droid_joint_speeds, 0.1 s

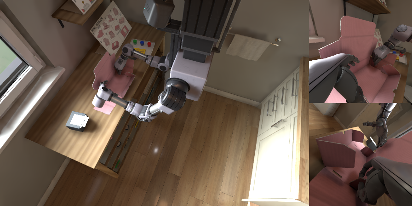R joints 25 -2 79 39 -83 -83, 586 -140 33, 27 6 -96, 15 98 11, 0, tips 14 40 109, 21 53 108, 5 46 60, -12 42 56, -28 40 51. L joints 22 -2 93 49 -89 -7, 538 77 120, -29 -58 -76, -86 51 -6, 96, tips 15 26 116, 27 -119 116, 5 -120 117, -17 -120 113, -43 -114 94. Torso joints 659. Base. Camera -33 661 1286, 17 -43 -88, -94 -33 -2

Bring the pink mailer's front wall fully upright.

[0.00, 0.00, 0.00, 0.00, 0.00, 0.00, 1.00, 0.000, 0.000, 0.000, 0.000, 0.000, 0.000, 0.000, 0.000, 0.000, 0.000, 0.000, 0.000, 0.000, 0.000, 0.000, -0.12, 0.06, 0.10, -0.07, 0.16, 0.69, 0.00, 0.000, 0.000, 0.000, 0.000, 0.000, 0.000, 0.000, 0.000, 0.000, 0.000, 0.000, 0.000, 0.000, 0.000, 0.000, 0.000, 0.000, 0.000, 0.00]
